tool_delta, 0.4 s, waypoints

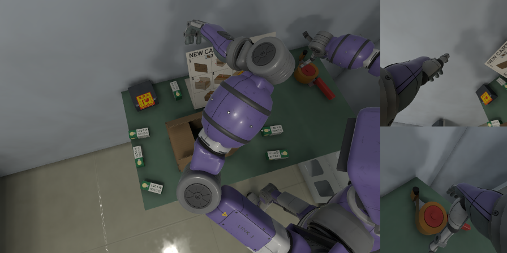R 624 865 671, 0 100 0, 93 0 37, 96, tips 15 -28 114, 21 121 114, 4 122 116, -12 122 112. L 18 446 365, -57 81 10, 28 32 -91, 0, tips 65 -96 79, 23 -81 105, 5 -84 111, -13 -79 106. Base. Camera 987, 0 94 35, 100 0 0

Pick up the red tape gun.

R499510562500500499500t500503502i500498501m500497501r500497503 L500500500t499500500i500500500m500500501r500500500 B500500500
